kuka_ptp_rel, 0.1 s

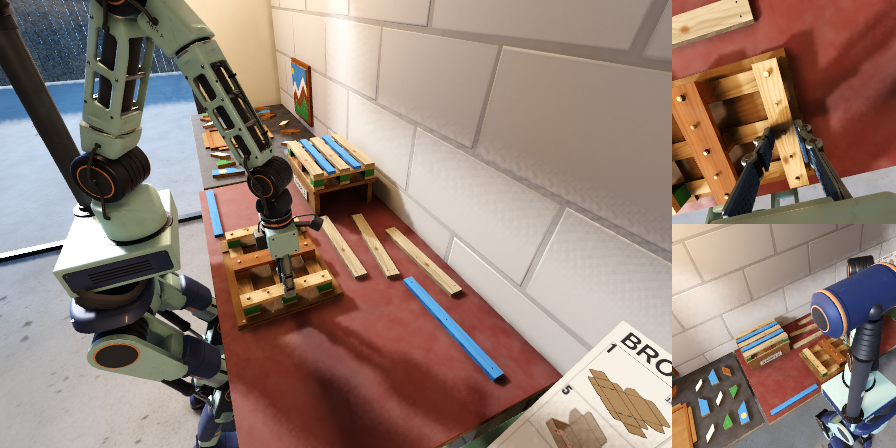R joints 29 23 -7 131 7 26 -42, 321 -207 66, 1 0 -100, 0 -100 0, 35. Torso joints 352. Base. Camera 222 -754 630, 31 75 -59, 92 -39 -1

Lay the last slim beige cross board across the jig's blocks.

PTP_REL {A1 -0.08, A2 -0.30, A3 -0.08, A4 0.01, A5 -0.09, A6 0.28, A7 0.08}
GRIP(50.4)
